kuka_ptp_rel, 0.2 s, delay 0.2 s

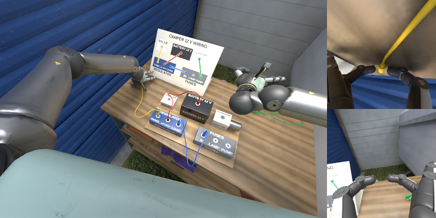R joints 83 52 -100 124 -30 -94 -136, 639 -257 296, 92 -36 -17, -37 -93 -4, 24, tips 0 -21 129, 23 101 131, 0 20 130, -23 102 129. L joints 82 29 -121 61 -37 -21 74, 759 330 6, 54 22 -81, -58 80 -17, 23, tips 0 21 128, 23 -103 129, 0 -20 130, -23 -103 129. Torso joints 804. Base. Head 13 56. Camera 125 15 678, 54 12 -83, 22 -98 0

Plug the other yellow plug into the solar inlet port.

R: PTP_REL {A1 0.02, A2 -0.02, A3 -0.01, A4 -0.07, A5 -0.01, A6 0.06, A7 0.01}
R: GRIP(23.8)
L: PTP_REL {A1 -0.03, A2 -0.06, A3 0.01, A4 -0.11, A5 -0.02, A6 0.06, A7 -0.03}
L: SET_middle({middle_x 0.0, middle_y 1.1, middle_z -0.5})
